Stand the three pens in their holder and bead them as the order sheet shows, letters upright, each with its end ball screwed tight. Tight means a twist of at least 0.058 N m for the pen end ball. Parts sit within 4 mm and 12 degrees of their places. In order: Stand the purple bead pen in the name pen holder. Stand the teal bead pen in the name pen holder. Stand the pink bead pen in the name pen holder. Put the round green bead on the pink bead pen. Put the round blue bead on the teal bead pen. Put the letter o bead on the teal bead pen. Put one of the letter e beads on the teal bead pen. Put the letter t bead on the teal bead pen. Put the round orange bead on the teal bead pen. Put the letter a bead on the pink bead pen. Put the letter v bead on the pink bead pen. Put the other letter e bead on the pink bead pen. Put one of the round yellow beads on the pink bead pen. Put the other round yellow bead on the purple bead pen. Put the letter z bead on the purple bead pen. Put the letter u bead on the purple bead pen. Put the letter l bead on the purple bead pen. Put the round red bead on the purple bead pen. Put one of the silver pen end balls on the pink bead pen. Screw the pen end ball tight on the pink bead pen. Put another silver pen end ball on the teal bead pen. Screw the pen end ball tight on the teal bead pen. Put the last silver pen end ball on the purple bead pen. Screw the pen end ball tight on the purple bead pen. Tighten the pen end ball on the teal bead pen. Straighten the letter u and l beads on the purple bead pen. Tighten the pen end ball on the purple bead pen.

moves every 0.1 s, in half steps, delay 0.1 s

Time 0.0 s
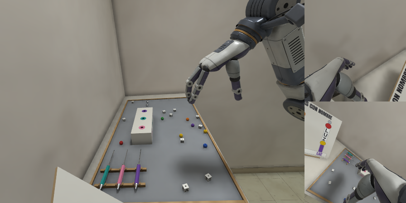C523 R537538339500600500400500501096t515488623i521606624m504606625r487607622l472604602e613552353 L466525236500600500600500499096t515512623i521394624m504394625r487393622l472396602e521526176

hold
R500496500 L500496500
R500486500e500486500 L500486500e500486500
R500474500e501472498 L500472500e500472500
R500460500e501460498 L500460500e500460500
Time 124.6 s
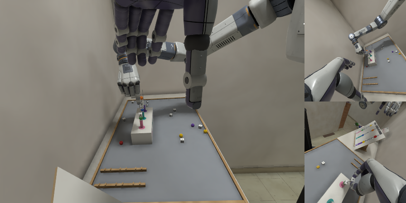C523 R482555382508599507513506401003t515533624i516557625m507545562r490542556l478542551e545520432 L504511298489597523540526412096t515512623i521394624m504394625r487393622l472396602e564516216

R500550500t503511497r500501500
R500538500t502508498i501492497
R500522500t500503499i500497499
R500510500500498500500t499499500i500501500r500499500
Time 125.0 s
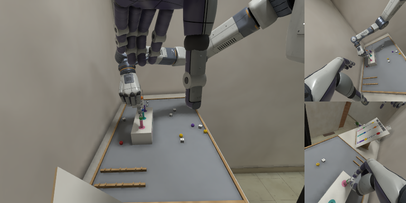C523 R482564382508599507513506401003t516533624i516558625m507545562r490543556l478542551e547523431 L504511298489597523540526412096t515512623i521394624m504394625r487393622l472396602e564516216

Rt499497500i500503500
Rt500495500i500505500
Rt500494500i499508500m500499505r500500503l500498504
Rt500497500i499506500r500499504l500499503
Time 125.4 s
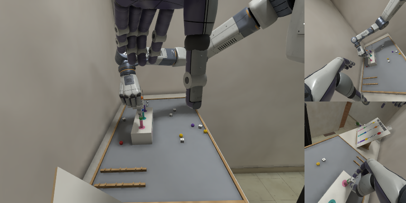C523 R482564382508599507514506401011t515528624i516563625m507544563r490542557l478541551e547523431 L504511298489597523540526412096t515512623i521394624m504394625r487393622l472396602e564516216

R500494500m499499508r500499507l501498506
R500470500m499500505l501500503
R498446499500502500500m500501504r500499504l500500503
R483436500499508502500m500500502r500500502l500500502
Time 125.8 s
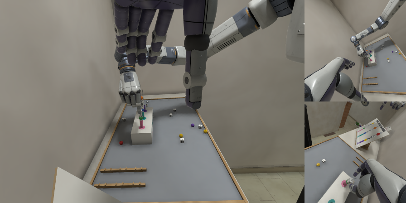C523 R482558382508599507513506401013t515527624i515567626m506544571r490540563l478540557e546521431 L504511298489597523540526412096t515512623i521394624m504394625r487393622l472396602e564516216

R469442508499516504500m500500502r500500502
R465472525498526506500m500500502r500500502
R470508547499532508500m500500502l501500501
R477524562498536510500
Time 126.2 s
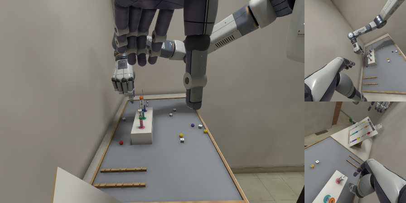C523 R475552387505600505495505400013t515527624i515567626m506544573r490540566l478540558e546519434 L504511298489597523540526412096t515512623i521394624m504394625r487393622l472396602e564516216

R483526568500536511500
R487526570501534509500l500499501
R488528572501536509500e544506542
R490530573503536510500
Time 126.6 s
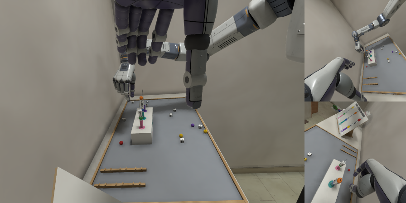C523 R472558403499600504468504405013t515527624i515567626m506543574r490540566l479539560e555521443 L504511298489597523540526412096t515512623i521394624m504394625r487393622l472396602e564516216

R490530573503534510500
R490530573503534510500
R490530573503536510500
R490528573505536510500
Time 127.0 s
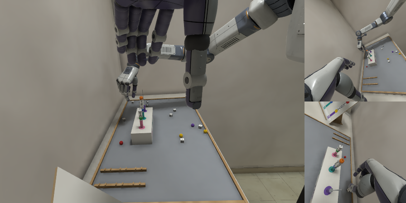C523 R470564419494600508444503417013t515527624i515567626m506543574r490540566l479539560e563522449 L504511298489597523540526412096t515512623i521394624m504394625r487393622l472396602e564516216

R490528573505534508500
R490528573505534508500
R488530572507536509500
R488530574508536507500
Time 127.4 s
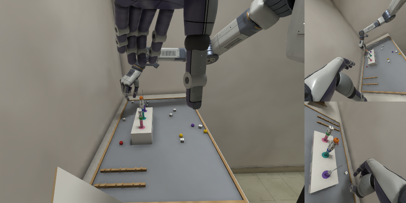C523 R467570435491599514424502435013t515527624i515567626m506543574r490540566l479539560e569524452 L504511298489597523540526412096t515512623i521394624m504394625r487393622l472396602e564516216

R488530572508534507500
R489530571508534507500
R488530572509536505500
R489530571509536505500
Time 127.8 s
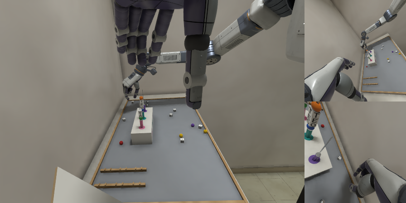C523 R465577451491597522410501457013t515527624i515567626m506543574r490540566l479539560e571525452 L504511298489597523540526412096t515512623i521394624m504394625r487393622l472396602e564516216

R489530571509534505500
R488530572509534503500
R486528572509536503500
R487526564509532503500
